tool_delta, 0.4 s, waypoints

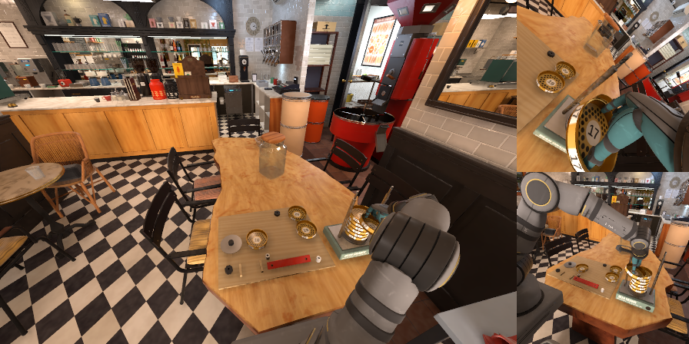R 436 539 450, 0 100 -1, -3 1 100, 52, tips 5 -7 103, 15 79 107, 5 37 62. Base. Camera 788, 0 56 83, 100 0 0

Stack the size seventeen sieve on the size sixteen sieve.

R476583502499500498528t498479489i501519494m500500501 B500500500
